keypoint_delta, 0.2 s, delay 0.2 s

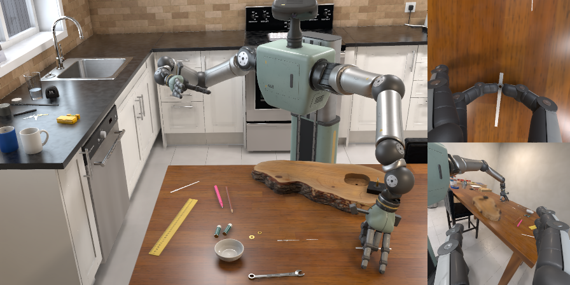R -111 624 1823, 65 7 -76, -72 -28 -64, 126, tips 0 -75 145, 23 74 147, 0 74 147, -23 74 147. L 398 862 1056, -33 94 -4, 7 6 100, 5, tips 0 15 128, 23 -90 139, 0 -8 130, -23 -100 132. Camera 863, -2 43 90, 100 4 0

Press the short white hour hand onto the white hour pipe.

R500500499 L501492499500500497501501507t500497499i500503502m500505498r500506505
